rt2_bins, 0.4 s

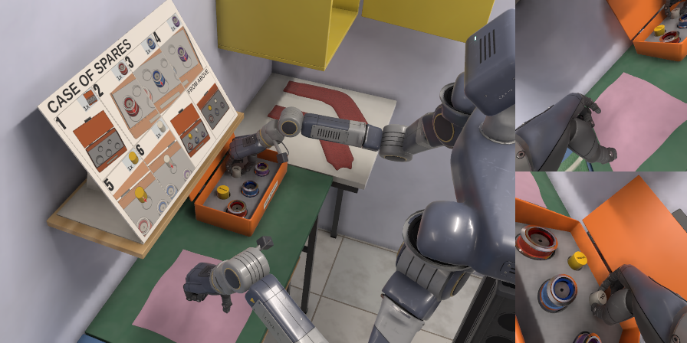R 645 -237 46, 24 -6 -97, 85 49 18, 10, tips 16 31 124, 16 67 125, 7 45 63, -11 43 56, -22 42 51. L 502 239 114, 0 -1 -100, -97 25 0, 49, tips 15 -3 125, 15 -90 125, 6 -43 74, -10 -40 66, -21 -39 60. Base. Camera 152 847 1132, 27 -69 -68, -93 -38 1

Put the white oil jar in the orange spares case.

0 128 128 128 128 128 128 211 127 116 130 127 140 131 128 128 128 128 128 128 128 128 128 153 150 93 105 135 155 125 128 128 128 128 128 128 128 128 128 128 128 128 128 128 128 128 128 128
